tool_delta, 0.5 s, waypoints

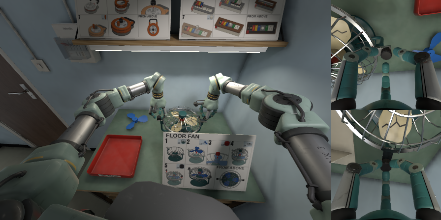R 258 493 498, 0 100 0, 36 0 93, 19, tips 0 -17 145, 15 9 145, -15 9 145. L -41 493 511, 0 100 0, -94 0 -34, 37, tips 0 26 146, 23 -14 146, -23 -13 146. Base. Head 13 41. Camera 1539, 0 66 75, 100 0 0

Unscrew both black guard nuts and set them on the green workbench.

R500501499500500502485t500525485i470482477m530483477 L500500506500500595493t500496500i497502500m503502500 B500500500 E499500
